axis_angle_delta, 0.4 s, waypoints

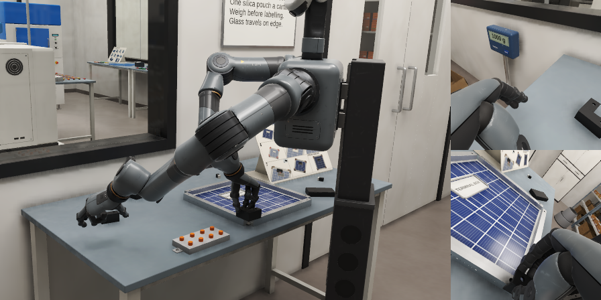R 233 7 64, 0 1 -100, -56 -83 0, 18, tips 17 26 124, 25 60 125, 6 62 125, -14 43 56. L 585 277 77, 14 -56 -82, -90 -42 14, 96, tips 17 13 122, 29 -104 124, 6 -107 125, -13 -40 67. Base. Camera -92 1442 620, 26 -94 -24, -96 -27 4

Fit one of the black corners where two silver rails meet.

right position: 0.1 -0.2 -0.1; rotation: -0.79 -0.12 0.60 0.6; gripper: 0.3; thumb: 0.2 1.7 -0.4; index: -0.1 -1.1 -0.3; middle: 0.0 -0.7 -0.3; ring: 0.0 0.0 0.0
left position: 0.0 0.0 0.0; thumb: 0.0 0.0 0.0; index: 0.0 -0.2 -0.1; middle: 0.0 0.0 0.0; ring: 0.0 0.0 -0.1
base: 0.0 0.0 0.0
